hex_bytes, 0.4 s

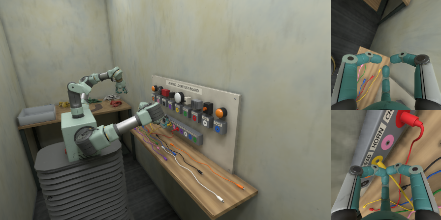R -12 544 1277, 61 71 35, -62 70 -35, 1, tips 0 -7 129, 9 4 133, -9 3 133. L -393 354 1634, 1 81 58, 1 -58 81, 21, tips 0 19 133, 16 -9 133, -16 -9 133. Base. Camera 640, -1 31 95, 100 4 0

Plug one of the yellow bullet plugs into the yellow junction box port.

80C7D9807800800800FFF80080C800800800800800800800800800800800800800D94800800800800800800800800800800800800
